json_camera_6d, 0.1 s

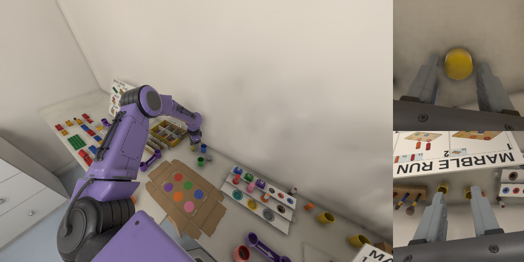R 488 236 243, -1 74 67, -91 -28 30, 33. L -16 98 828, 0 75 66, -41 -61 68, 49. Base. Head 35 42. Camera 657, 0 -74 -67
{"right": {"position": [0.488, 0.236, 0.243], "rotation": [-0.412, 0.611, -0.676, -0.911, -0.281, 0.302], "gripper": 0.033}, "left": {"position": [-0.016, 0.098, 0.828], "rotation": [-0.913, 0.272, -0.305, -0.409, -0.606, 0.682], "gripper": 0.049}, "base": [0.000, 0.000, 0.000], "head": [0.610, 0.732]}

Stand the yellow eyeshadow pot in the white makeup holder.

{"right": {"position": [0.488, 0.236, 0.242], "rotation": [-0.413, 0.611, -0.675, -0.910, -0.283, 0.302], "gripper": 0.033}, "left": {"position": [-0.016, 0.105, 0.835], "rotation": [-0.912, 0.275, -0.303, -0.409, -0.608, 0.681], "gripper": 0.049}, "base": [0.000, 0.000, 0.000], "head": [0.607, 0.732]}
